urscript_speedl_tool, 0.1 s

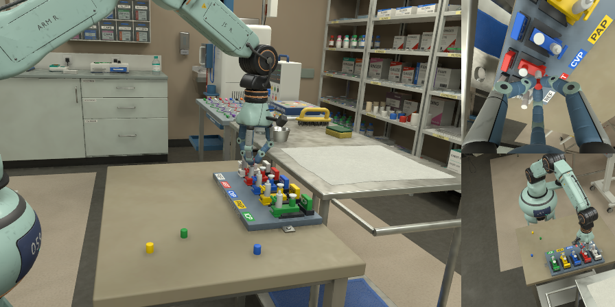R 67 288 949, 0 100 -1, -98 -1 -21, 9, tips 0 -12 146, 11 6 147, -12 6 146. Base. Camera 374, 1 28 96, 100 -4 0

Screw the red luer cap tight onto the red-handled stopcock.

speedl(in_tool([0.000, 0.000, 0.010, 0.00, 0.00, 0.00]), a=5)
rq_move(255)
set_thumb([0.000, 0.000, 0.000])
set_index([0.000, 0.000, 0.000])
set_middle([0.000, 0.000, 0.000])
set_base([0.000, 0.000, 0.00])
